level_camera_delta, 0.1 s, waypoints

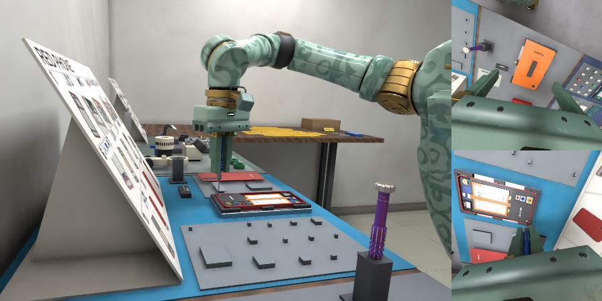R -4 145 625, 0 100 0, -75 1 -66, 13. L 231 -13 150, 0 100 0, 40 0 -91, 110. Base. Camera 221, 1 18 98, 100 -5 0

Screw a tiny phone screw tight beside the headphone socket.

R500499500500527500487 L500500500 B500501500
